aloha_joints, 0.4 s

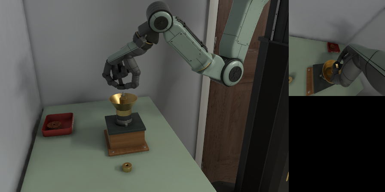R joints -10 9 123 -29 -105 38, 557 -2 212, 0 1 -100, 74 -67 -1, 15, tips 23 32 129, 23 79 131, 8 54 75, -14 52 68. Torso joints 726. Camera 704 761 504, -26 -89 -38, -96 28 0
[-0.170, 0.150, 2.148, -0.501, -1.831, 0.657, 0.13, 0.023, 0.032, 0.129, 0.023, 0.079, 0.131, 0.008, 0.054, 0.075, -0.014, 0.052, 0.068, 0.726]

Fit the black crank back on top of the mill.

[-0.157, 0.125, 2.141, -0.506, -1.806, 0.668, 0.00, 0.024, 0.050, 0.121, 0.026, 0.061, 0.122, 0.008, 0.054, 0.075, -0.014, 0.052, 0.068, 0.726]
